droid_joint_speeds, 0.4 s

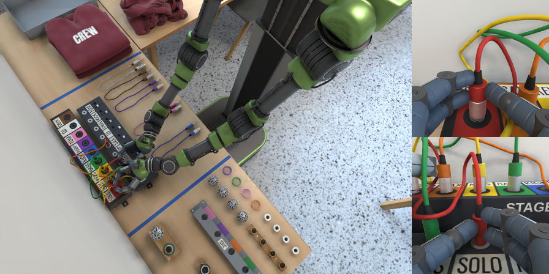R joints -12 15 42 132 -40 -53, 689 -66 825, 100 1 -3, 1 -100 6, 4, tips 0 -11 143, 12 9 146, -12 10 145. L joints -14 23 46 109 -28 -24, 768 35 879, 99 0 -15, -1 -100 -9, 10, tips 0 12 144, 12 -13 146, -12 -16 147. Torso joints 664. Base. Camera 696 354 2020, -29 -22 -93, -77 63 9

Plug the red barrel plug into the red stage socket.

[0.00, 0.00, 0.00, 0.00, 0.00, 0.00, 0.99, 0.000, -0.005, 0.002, 0.000, 0.012, 0.005, 0.000, 0.008, 0.003, 0.00, 0.02, -0.07, 0.19, -0.04, -0.23, 1.00, 0.000, -0.021, -0.016, 0.000, 0.016, -0.010, 0.000, 0.017, -0.012, 0.000, 0.000, 0.000, 0.000]
